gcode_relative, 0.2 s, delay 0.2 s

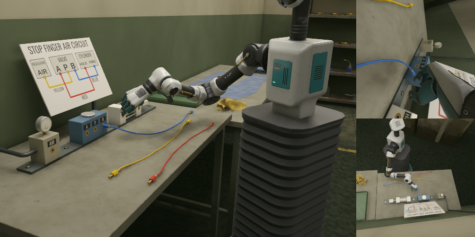R 504 -491 106, 25 -62 -74, 91 41 -3, 15, tips 15 26 124, 15 68 125, 7 43 74, -10 40 66, -21 39 59. Base. Camera 1166 795 557, -56 -76 -31, -81 59 3

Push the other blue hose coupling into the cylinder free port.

G91 G1 X-0.2 Y-0.4 Z-0.1
M100 (base) 0.8 11.5 -6.2
